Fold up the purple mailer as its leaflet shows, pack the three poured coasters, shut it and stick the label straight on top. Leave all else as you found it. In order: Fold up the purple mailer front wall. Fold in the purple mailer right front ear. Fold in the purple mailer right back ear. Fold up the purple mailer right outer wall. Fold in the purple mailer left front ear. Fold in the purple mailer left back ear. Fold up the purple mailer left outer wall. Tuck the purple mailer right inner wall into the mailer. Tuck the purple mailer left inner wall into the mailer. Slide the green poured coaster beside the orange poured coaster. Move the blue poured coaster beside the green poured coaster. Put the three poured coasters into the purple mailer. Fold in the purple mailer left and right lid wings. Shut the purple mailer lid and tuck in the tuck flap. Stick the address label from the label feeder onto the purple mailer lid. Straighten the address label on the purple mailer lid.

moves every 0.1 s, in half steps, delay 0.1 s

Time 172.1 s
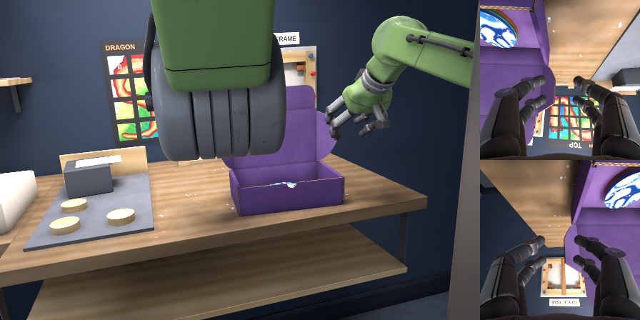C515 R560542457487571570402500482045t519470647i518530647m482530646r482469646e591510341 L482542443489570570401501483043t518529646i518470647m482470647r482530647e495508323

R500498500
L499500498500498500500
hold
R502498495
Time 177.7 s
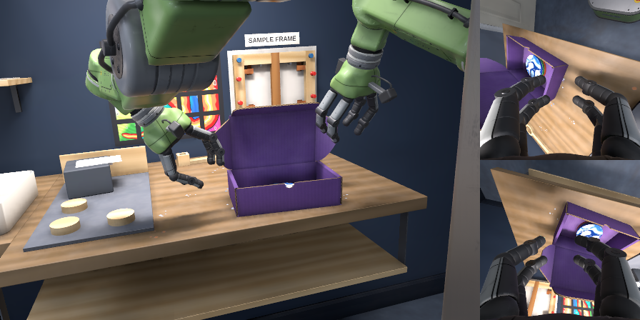C515 R553540441485591540407500464045t519470646i518531646m482531647r482470646e589504347 L477552430551581529435558451044t518530646i518470647m482473646r482530647e482496343

R553508516471564545500 L474450537490440507500
R553508516470562544500 L478458564493458504500
R551506517470562544500 L484466590496478502500
R548508521471564545500 L490472605
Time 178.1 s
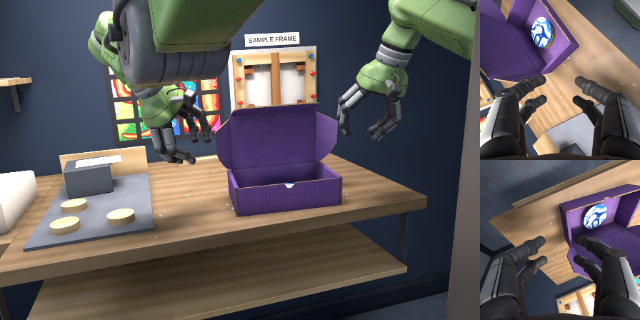C515 R564541444470591529407465514045t519470646i518531646m482531647r482470646e591501352 L471542441535585539456552427044t518530646i518470647m482470647r482530647e481492349

R545506532472560543500 L493478599
R527496560478546533500 L497484562
R507484590486532522500
R490476605494516510500 L501498497
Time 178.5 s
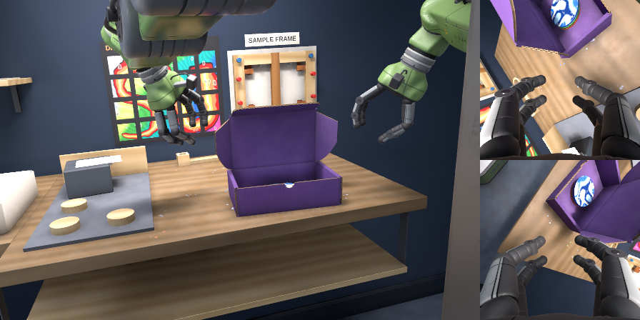C515 R571542455456586527433449554045t519470646i518531646m482531647r482470646e594497364 L469538458535585539457551426044t518530646i518470647m482470647r482530647e478487361

R482474603
R484482566
hold
hold
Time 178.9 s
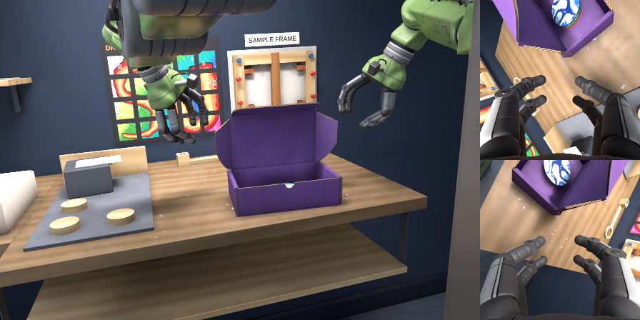C515 R568538473455585526437449558045t519470646i518531646m482531647r482470646e594492379 L469538458534585540457552426044t518530646i518470647m482470647r482530647e478487361

hold
hold
hold
R500502500 L502502499
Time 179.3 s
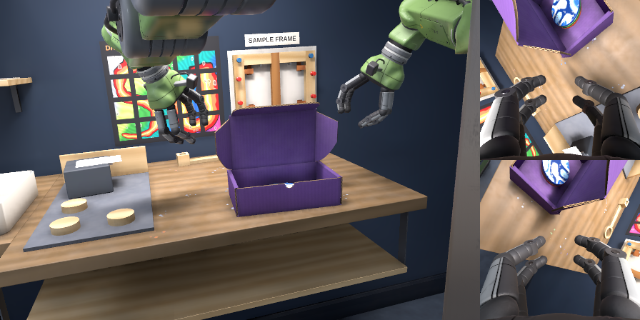C515 R568538472455585527436448557045t519470646i518531646m482531647r482470646e594492378 L469538457534585540457552426044t518530646i518470647m482470647r482530647e478487361

R499502503
L501500497
hold
hold
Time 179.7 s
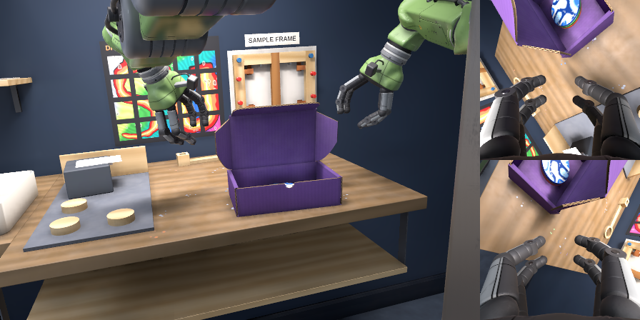C515 R567538473456585527436449557045t519470646i518531646m482531647r482470646e594492379 L469539458534585540457552426044t518530646i518470647m482470646r482530647e478487361

R466494499 L529494510
R433492500502502499500 L557490521
R418492491 L571492517
R421496481 L570496506
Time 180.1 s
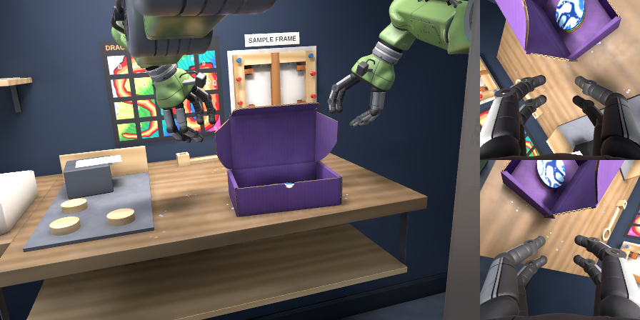C515 R558538473456585528437449558045t519470646i518531646m482531647r482470646e589492378 L477537461534585540457552426044t518530646i518470647m482470646r482530647e481487362

R440498478501500502500 L558498496
R461498479 L542500490
R469500482 L535502489
R473502482 L530502489
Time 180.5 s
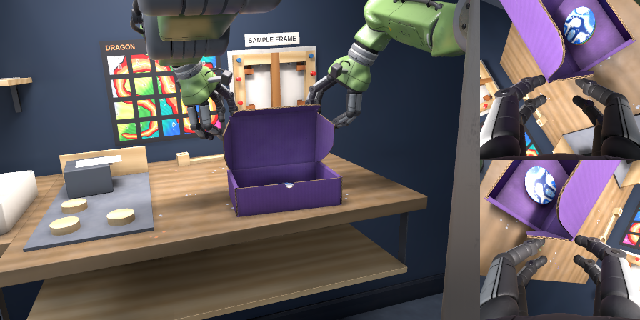C515 R547537469456585528437448558046t518469646i518531646m482531647r482470646e586493375 L488538460534585540457552426045t518531646i518470647m482470646r482530647e486488360

R488510475t500501500 L521510479500500500500
R498518465 L513516467
R503524461t500502500 L507522461t501498501
R504526462 L506526463
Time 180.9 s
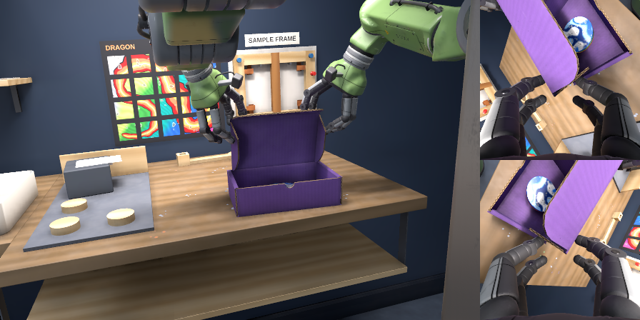C515 R545540464456585528437448557046t518469646i518531646m482531647r482470646e587496369 L492540456534585540456552426045t518531646i518470647m482470646r482530647e488491354

R504528467 L505530469
R502532472 L504532471
R502534477 L504534476
R503534479t501500500 L503534479
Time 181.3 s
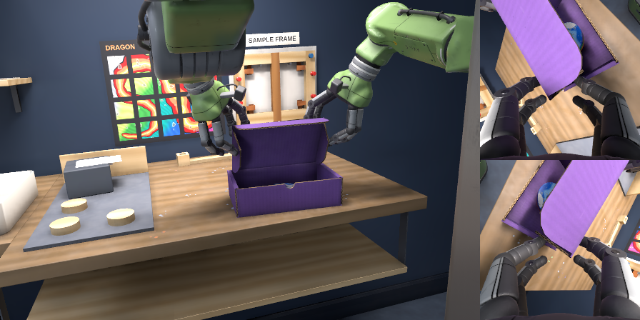C515 R546546457456585528437448557045t518470646i518531646m482531647r482470646e588499363 L493546449534585540457552426045t519530647i518469647m482470646r482530647e489495349

R505534484 L500534482t500500499
R506534486i500499500 L499534485
R506532490 L496532488t500500499i500502499
R505530493 L496530491
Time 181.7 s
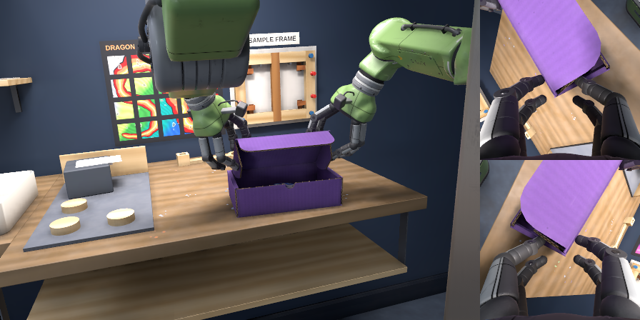C515 R547554454456585528437448557046t519470646i518531646m482531647r482470646e588501360 L493553446534585540457552426046t519530646i518468647m482470646r482530647e489497346

R503520496t500500501 L497520495
Li500503500
Ri500498500 Li500504500
Rt500501500
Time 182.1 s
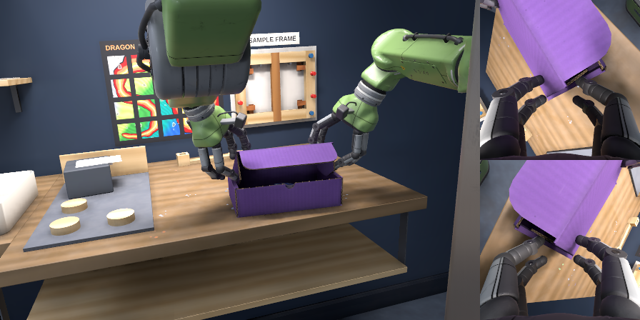C515 R547557454456585528437448557047t519469647i518532646m482531647r482470646e588502360 L492557445534585540457552426047t519531646i518468646m482470646r482530647e489498346

R504492496499502498500i500497500
R523452489496506496500t500501499 Li500505500
R540412478489512492500 Lt499498500
R527396469477528485500i500500501
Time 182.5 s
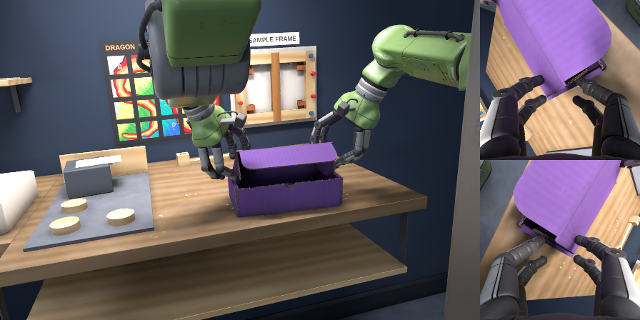C515 R550551453458587528438451560044t519470647i518530646m482531647r482470646e589499358 L492557446534585540457552426047t519531646i518468646m482470646r482530647e489498346

R494406461467544478500i500501500 Li500505500
R447438455480556481500 Lt500498500
R408476449499562485500 Li500506499
R387504447515562490500
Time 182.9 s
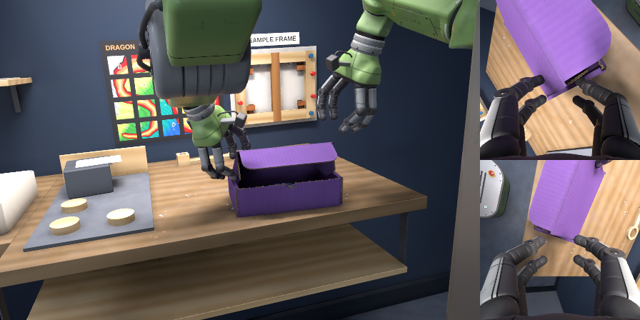C515 R546536444478594525457468585044t519470646i518530647m482530647r482470646e584492356 L492557446534585540457552426047t518531647i518468647m482470646r482530647e489498346

R385522452519556493500 L496500497500504500500t501498500i500506499
R413554472495536494500 L474496502504524498500
R446576495470518493500 L450492507504548496500t501498500i500507499
R476556505471506496500 L442494509508560494500
